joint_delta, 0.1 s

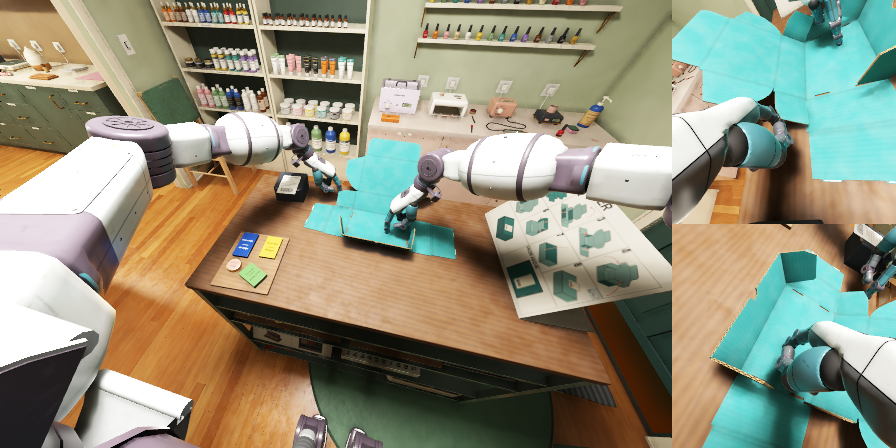R joints 99 30 -116 84 101 -54 -34, 687 -107 49, -5 -41 -91, 10 91 -41, 0, tips 45 96 117, 41 137 149, 8 50 80. L joints 89 40 -103 65 115 -50 -52, 803 257 44, -5 13 -99, -42 90 14, 0, tips 45 -96 117, 39 -135 150, 7 -50 80. Torso joints 563. Base. Head 14 49. Camera 111 18 661, 64 16 -75, 25 -97 0

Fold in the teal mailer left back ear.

R504491492498489496513500t499500500i500505498 L486558514608488572456500t500500500i502499500m500500500 T499 B500500500 E499499
